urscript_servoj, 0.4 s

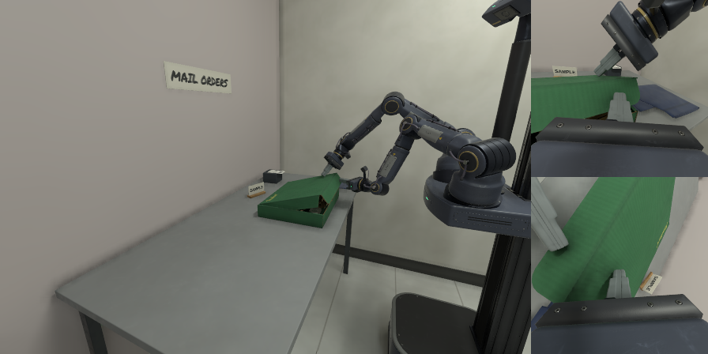R joints -19 62 -45 80 -96 -47 -21, 659 -146 158, 46 48 -75, 51 54 67, 0. L joints -56 94 -33 95 19 -73 18, 557 -145 133, 87 -50 -4, -50 -87 3, 0. Torso joints 585. Base. Camera 348 1212 520, 44 -86 -27, -89 -45 -2
servoj([-0.3363, 1.0901, -0.7897, 1.3984, -1.6704, -0.8284, -0.3630]) # right
rq_move(255) # right
servoj([-0.9766, 1.6323, -0.5674, 1.6655, 0.3289, -1.2676, 0.3204]) # left
rq_move(255) # left
set_torso([0.585])
set_base([0.000, 0.000, 0.0000])

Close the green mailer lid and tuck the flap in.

servoj([-0.3289, 1.0950, -0.7827, 1.4061, -1.6566, -0.8233, -0.3844]) # right
servoj([-0.9759, 1.6325, -0.5678, 1.6640, 0.3287, -1.2658, 0.3203]) # left
rq_move(245) # left
set_base([0.000, 0.000, 0.0001])
